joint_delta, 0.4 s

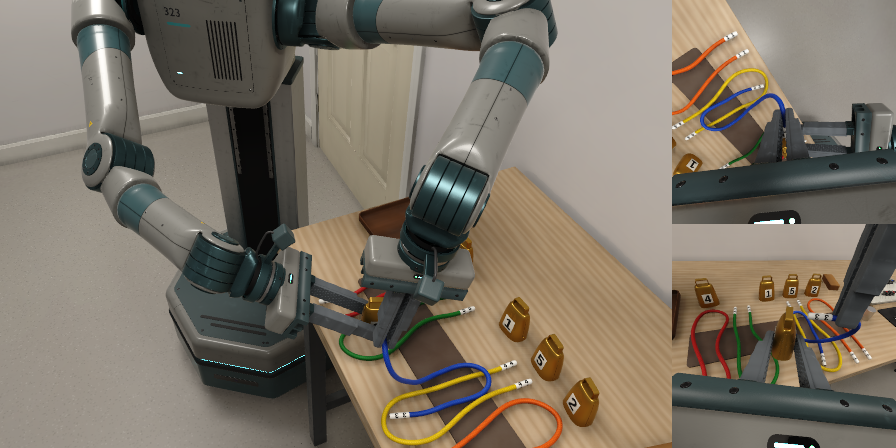R joints 65 -22 -57 45 -91 60 -56, 596 429 105, -18 85 -50, 98 21 0, 33. L joints -58 127 45 78 -56 72 -155, 662 458 162, 4 -20 -98, 21 -95 21, 6. Torso joints 639. Camera 1146 491 814, -72 -15 -68, -21 98 0

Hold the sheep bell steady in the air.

R504499496493508497496490 L498496499509498495498494
